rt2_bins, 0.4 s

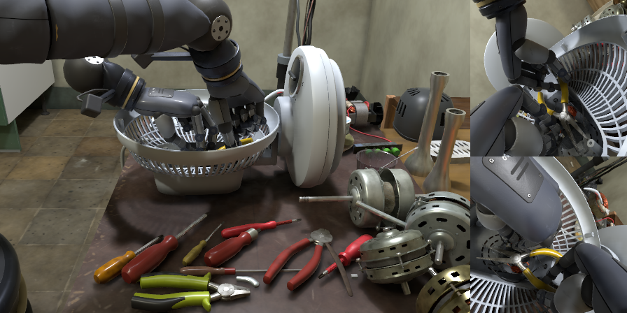R 689 0 75, 19 -27 -94, 25 94 -22, 1, tips 16 36 124, 16 59 126, 6 44 64, -10 42 57, -21 41 52. L 627 51 50, 39 5 -92, -92 1 -39, 0, tips 14 -40 123, 23 -48 125, 6 -57 125, -10 -41 60, -22 -40 54. Camera 666 -646 396, 3 89 -45, 100 -2 2

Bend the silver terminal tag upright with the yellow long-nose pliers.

0 129 128 132 129 119 128 255 128 128 128 128 127 127 128 129 128 127 129 127 128 128 128 128 128 128 128 128 128 255 128 128 128 128 128 128 128 128 128 128 128 128 128 128 128
